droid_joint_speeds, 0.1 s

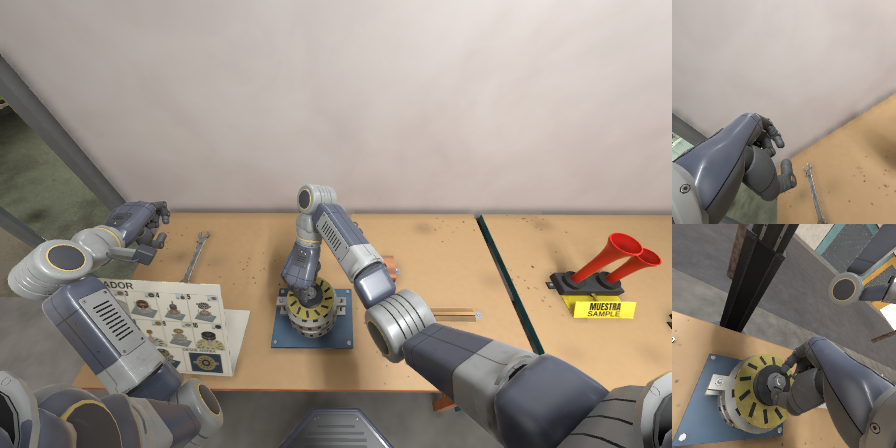R joints -29 49 0 43 31 -115 -122, 416 69 186, -1 -1 -100, -93 36 1, 16, tips 15 25 124, 15 69 125, 6 43 74, -10 40 66, -21 39 59. L joints 31 17 11 110 35 -78 -35, 493 390 331, 41 0 -91, -91 0 -41, 9, tips 17 -30 106, 18 -64 108, 7 -44 74, -10 -40 66, -21 -39 60. Torso joints 803. Base. Head 0 50. Camera 111 1 810, 64 0 -77, 0 -100 0

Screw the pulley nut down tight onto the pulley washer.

[0.01, -0.03, 0.00, 0.02, 0.00, 0.01, -0.01, 0.90, 0.000, 0.000, 0.000, 0.000, 0.000, 0.000, 0.000, 0.000, 0.000, 0.000, 0.000, 0.000, 0.000, 0.000, 0.000, 0.00, 0.00, 0.00, 0.01, 0.00, 0.00, 0.00, 0.90, 0.000, 0.000, 0.000, 0.000, 0.000, 0.000, 0.000, 0.000, 0.000, 0.000, 0.000, 0.000, 0.000, 0.000, 0.000, 0.000, 0.000, 0.000, 0.00, 0.00, 0.00]
